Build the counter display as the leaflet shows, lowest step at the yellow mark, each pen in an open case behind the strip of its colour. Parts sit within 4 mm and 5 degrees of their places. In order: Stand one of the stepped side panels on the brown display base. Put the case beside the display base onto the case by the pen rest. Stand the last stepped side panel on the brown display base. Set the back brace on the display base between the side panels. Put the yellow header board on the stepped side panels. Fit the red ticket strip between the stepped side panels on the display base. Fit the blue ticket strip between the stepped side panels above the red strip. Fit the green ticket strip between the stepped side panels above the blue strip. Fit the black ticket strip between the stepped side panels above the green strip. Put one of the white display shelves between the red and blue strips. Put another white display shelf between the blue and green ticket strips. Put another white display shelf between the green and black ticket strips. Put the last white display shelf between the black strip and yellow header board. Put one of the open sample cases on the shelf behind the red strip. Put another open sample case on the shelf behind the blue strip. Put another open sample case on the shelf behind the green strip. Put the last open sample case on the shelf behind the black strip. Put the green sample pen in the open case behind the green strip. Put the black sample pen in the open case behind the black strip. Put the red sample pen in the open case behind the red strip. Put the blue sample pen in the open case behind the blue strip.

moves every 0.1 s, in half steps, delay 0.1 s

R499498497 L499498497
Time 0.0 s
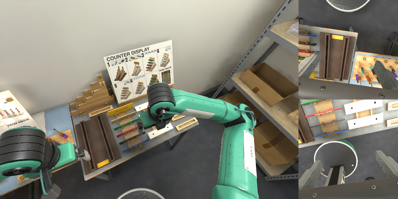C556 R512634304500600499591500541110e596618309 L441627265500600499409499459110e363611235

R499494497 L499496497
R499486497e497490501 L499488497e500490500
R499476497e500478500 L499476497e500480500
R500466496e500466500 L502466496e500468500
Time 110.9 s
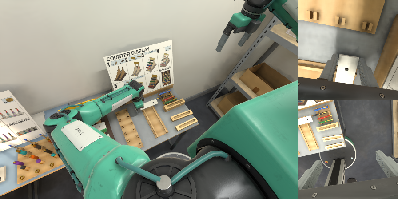C556 R588583374500600499592500539110e672567377 L491695359501600499456502590040e440604289

hold
L501492498
L501460498500500500497
L499424497
L495402497
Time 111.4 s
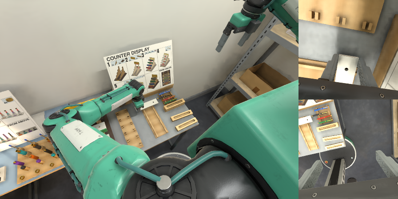C556 R588583374500600499592500539110e672567377 L491692359501600499455502590039e439603289

L492396494e470450498
L489394490502500501500
L486392488
L478396485
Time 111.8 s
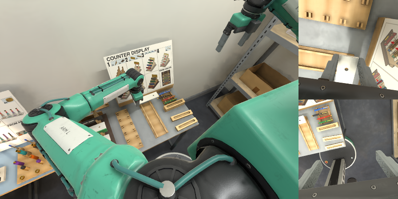C556 R588583374500600499592500539110e672567377 L489671358501600500456500590039e432593287

L471398481499500502500
L461404474
L452410467501500503500
L439422461503500504500e462448450
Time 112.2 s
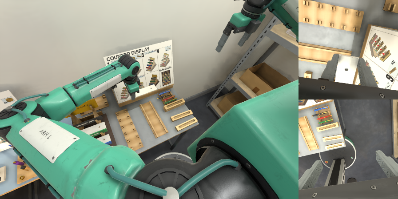C556 R588583374500600499592500539110e672567377 L483649354499600500456500590039e425583282

L429436454502500505500
L420452449502500505500
L413466446502502505500
L409476444502502505500
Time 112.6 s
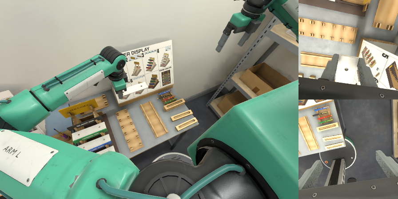C556 R588583374500600499592500539110e672567377 L468635345496600502456496590039e417573268

L409482444502500505500
L411484445504500506500
L410482447503500508500
L409484444501500507500
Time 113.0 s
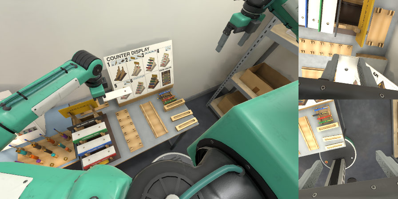C556 R588583374500600499592500539110e672567377 L449631334492600504457493590039e412567248

L409488444502502505500
L410496442504502506500
L412508443503500508500
L420530449503500508500
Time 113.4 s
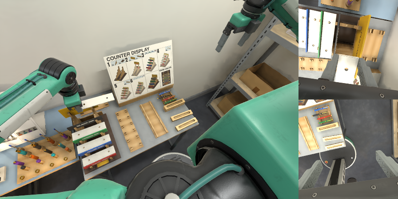C556 R588583374500600499592500539110e672567377 L429629322488599506458489590039e411562229

L432552457
L454566471501500503500
L478568485
L494544495
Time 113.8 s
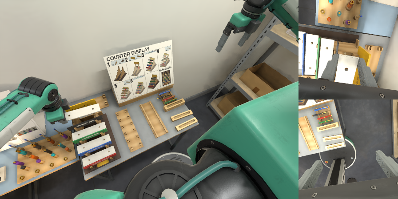C556 R588583374500600499592500539110e672567377 L414639313485599508458487590039e413560220

hold
hold
L504496497502500501500
hold
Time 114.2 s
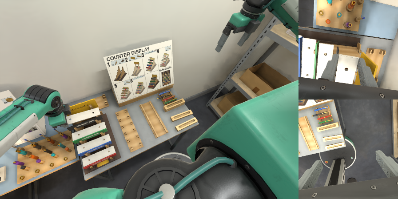C556 R588583374500600499592500539110e672567377 L413645313484598508458486590039e413562220

hold
hold
hold
hold
L505498498
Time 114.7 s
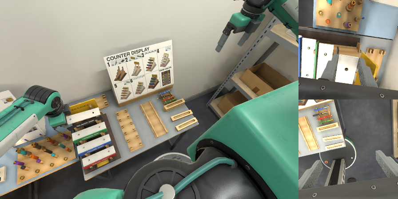C556 R588583374500600499592500539110e672567377 L413645313484598508458486590039e413562220

hold
hold
hold
L499500502
L496504504503502499500
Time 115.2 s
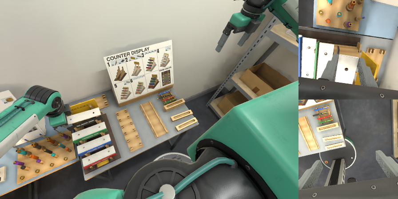C556 R588583374500600499592500539110e672567377 L414645313484598508458486590039e413562220

L496510503
L500514500e498502508
L502514501e497500510
L502512501
